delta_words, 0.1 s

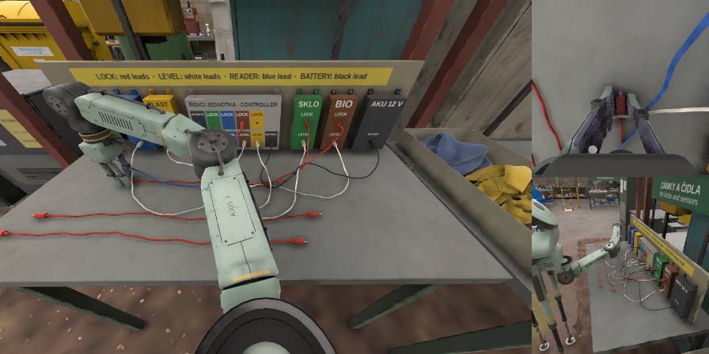R -455 388 429, -3 100 1, 7 0 100, 21. Base. Head 0 42. Camera 408, 0 67 74, 100 0 0

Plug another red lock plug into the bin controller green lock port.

R right 10 near 1 tipaway 0 B500500500
